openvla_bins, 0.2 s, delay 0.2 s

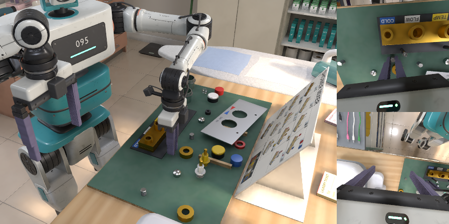R -257 57 777, -1 82 57, 44 -51 74, 128. L 13 120 1102, 0 82 57, 36 -53 76, 15. Base. Camera 762, 0 -82 -57

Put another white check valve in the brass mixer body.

128 128 128 128 128 128 255 122 102 112 128 129 129 1 128 128 128
